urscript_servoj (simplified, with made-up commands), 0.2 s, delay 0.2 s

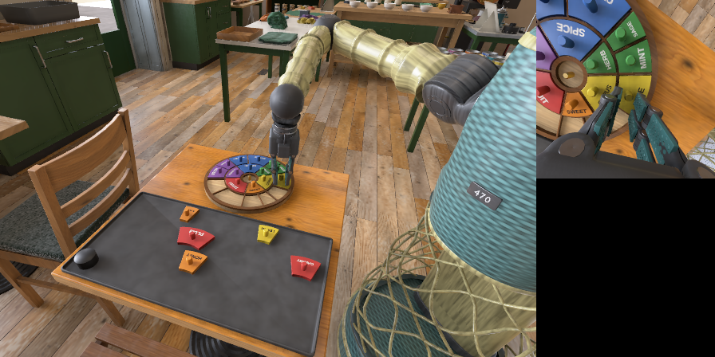R joints 145 84 26 140 -94 -80 -13, 450 -380 798, 0 0 -100, -91 40 0, 22. Torso joints 527. Base. Camera 742 229 1299, -30 -74 -61, -93 36 3
servoj([2.5296, 1.4668, 0.4520, 2.4398, -1.6405, -1.3970, -0.2272])
rq_move(205)
set_torso([0.527])
set_base([0.000, 0.000, 0.0000])

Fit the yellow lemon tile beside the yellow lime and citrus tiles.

servoj([2.5363, 1.3632, 0.4909, 2.4351, -1.5530, -1.3547, -0.4322])
rq_move(187)
set_base([0.000, 0.000, 0.0003])
